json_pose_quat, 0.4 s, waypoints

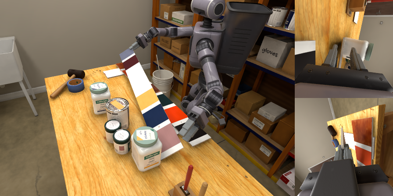R 569 221 1088, 66 55 -51, -38 -34 -86, 7. L 80 925 1028, 44 75 -49, 39 33 86, 37. Camera 88 1484 1588, 22 -79 -57, -96 -28 2
{"right": {"position": [0.569, 0.221, 1.088], "rotation": [0.446, -0.790, 0.361, -0.215], "gripper": 0.007}, "left": {"position": [0.080, 0.925, 1.028], "rotation": [0.092, 0.295, 0.812, 0.495], "gripper": 0.037}}

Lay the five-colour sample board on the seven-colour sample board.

{"right": {"position": [0.570, 0.221, 1.090], "rotation": [0.447, -0.789, 0.364, -0.213], "gripper": 0.000}, "left": {"position": [0.105, 0.938, 1.007], "rotation": [0.093, 0.295, 0.812, 0.495], "gripper": 0.028}}
